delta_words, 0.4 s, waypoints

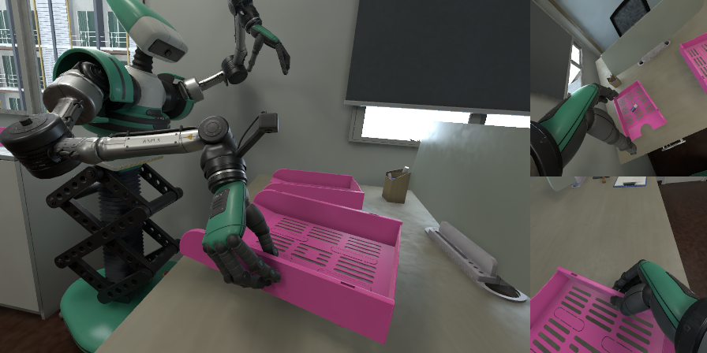R 24 213 315, 63 77 -4, -35 24 -90, 3, tips 15 33 124, 21 51 125, 3 52 126, -12 52 120, -28 49 109. L -3 -141 897, 0 100 0, -98 0 17, 96, tips 15 12 123, 21 -106 124, 4 -106 125, -13 -107 122, -28 -104 102. Camera 287, 2 24 97, 100 -7 0

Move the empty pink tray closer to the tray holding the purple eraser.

R right 62 down 5 away 65 tipnear 1 ccw 12 tipright 1 close 3t505539480i498479489m503484491r501500499l501498499 L right 0
